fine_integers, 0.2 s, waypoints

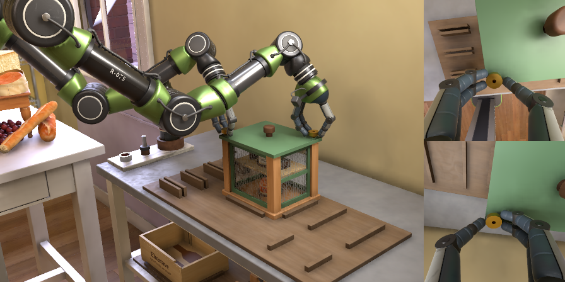R 734 -338 219, 12 6 -99, -32 95 1, 26, tips 0 -24 145, 12 19 146, -12 19 145. L 574 -155 218, 13 -1 -99, -15 -99 -1, 25, tips 0 23 144, 12 -19 146, -12 -20 146. Base. Camera -237 -1290 688, 52 78 -34, 82 -57 -6
73363,-33757,21918,-4806,29759,536,2564,0,-2382,14468,1152,1917,14582,-1151,1866,14547,57401,-15542,21811,31246,-2362,2049,2545,0,2297,14438,1151,-1936,14611,-1152,-1979,14591,0,0,0

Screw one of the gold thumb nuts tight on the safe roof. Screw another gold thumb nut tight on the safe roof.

73398,-33799,21929,-14245,26572,1093,2240,0,-1982,14468,1152,1617,14582,-1152,1666,14547,57472,-15663,21839,30735,8051,2101,2195,0,2034,14538,1152,-2011,14605,-1151,-1779,14691,23,-30,0
